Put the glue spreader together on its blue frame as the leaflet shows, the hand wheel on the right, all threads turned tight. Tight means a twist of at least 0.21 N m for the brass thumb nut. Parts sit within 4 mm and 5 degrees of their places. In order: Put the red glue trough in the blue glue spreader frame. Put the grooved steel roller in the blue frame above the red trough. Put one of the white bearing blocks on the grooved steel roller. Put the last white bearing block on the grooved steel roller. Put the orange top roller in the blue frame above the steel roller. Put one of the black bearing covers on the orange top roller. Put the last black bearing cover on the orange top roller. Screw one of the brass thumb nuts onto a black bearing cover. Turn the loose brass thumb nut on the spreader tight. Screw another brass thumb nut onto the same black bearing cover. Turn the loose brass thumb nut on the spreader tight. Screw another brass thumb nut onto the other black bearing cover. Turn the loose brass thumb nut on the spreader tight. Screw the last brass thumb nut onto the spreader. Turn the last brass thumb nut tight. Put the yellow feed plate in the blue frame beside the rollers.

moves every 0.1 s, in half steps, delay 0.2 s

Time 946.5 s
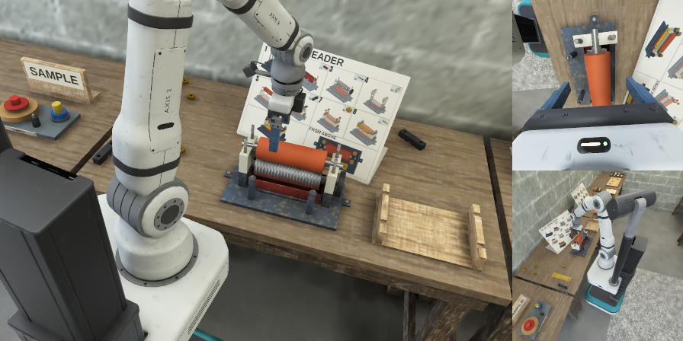C542 R515660457498600501529500596109e469545401

R382492524503502507500
R382496524503502507500
R382498526502502509500
R382500526502502509500
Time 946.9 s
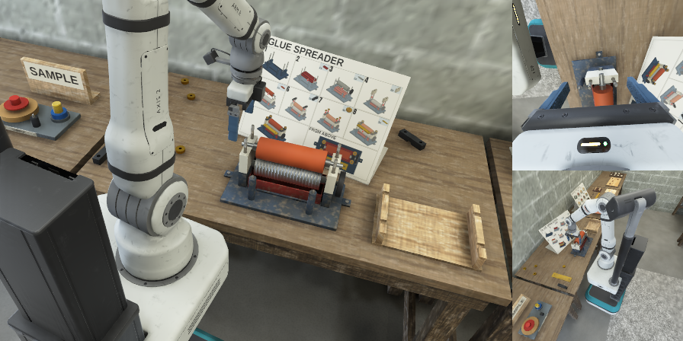C542 R492657461495600502530500595110e461544394

R382502526502502509500
R382504526502502509500
R382504526502502509500
R382506526503502507500
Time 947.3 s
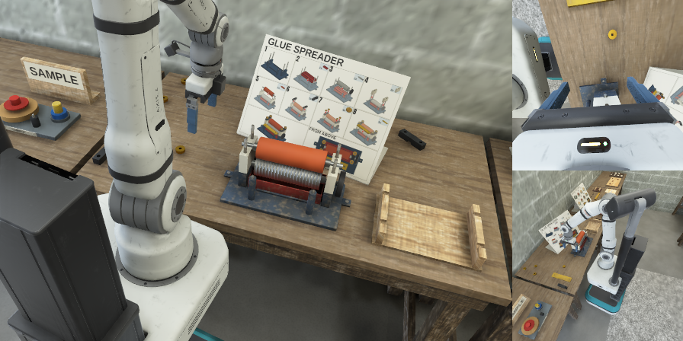C542 R465657467490599503532500595110e457543392

R381506524503502507500
R382508526502502509500
R382510526502502509500
R382514526502502509500
